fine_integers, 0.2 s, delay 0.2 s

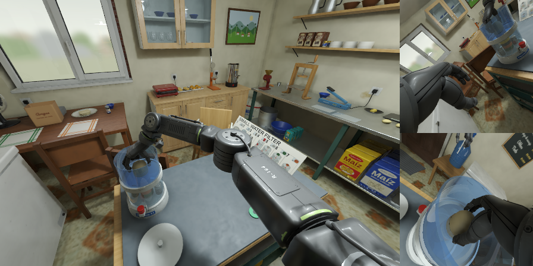R 631 -7 236, 0 0 -100, 9 100 0, 60, tips 13 3 105, 20 76 106, 5 76 106, -8 33 55, -17 33 50. L 461 350 260, 28 -13 -95, -87 39 -31, 40, tips 12 -13 104, 20 -66 105, 5 -65 105, -9 -33 56, -18 -32 50. Base. Head -26 32. Camera 136 -36 668, 76 -37 -53, -44 -90 0
63050,-748,23633,1417,31380,3,6017,1260,310,10472,2039,7616,10557,546,7557,10551,-822,3347,5503,-1750,3307,4978,46050,35026,25997,-15950,24746,-3894,3998,1245,-1293,10423,2009,-6576,10511,547,-6525,10500,-861,-3331,5559,-1806,-3249,5012,0,0,0,-4520,5592

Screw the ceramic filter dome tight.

63045,-922,23602,1574,31403,-126,5379,1260,660,10472,2038,7266,10558,546,7107,10551,-827,3354,5466,-1725,3310,4980,45976,34910,26080,-15934,24739,-3878,4008,1252,-1295,10424,2005,-6582,10518,544,-6561,10494,-867,-3329,5549,-1780,-3246,5021,-1,-8,3,-4506,5594
